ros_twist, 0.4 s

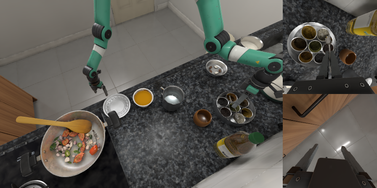R 289 -286 698, 4 -1 -100, 1 -100 1, 80. L 271 519 934, 29 -12 -95, 85 -43 31, 6. Base. Camera 678 197 1595, -45 -19 -87, -30 95 -5

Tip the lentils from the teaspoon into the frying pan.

right_twist: {linear: {x: 0.000, y: 0.000, z: 0.000}, angular: {x: 0.00, y: 0.00, z: 0.00}}
right_gripper: {position: 0.080}
left_twist: {linear: {x: 0.033, y: -0.003, z: -0.002}, angular: {x: -0.27, y: 0.16, z: 0.89}}
left_gripper: {position: 0.000}
cmd_vel: {linear: {x: 0.000, y: 0.000}, angular: {z: 0.000}}
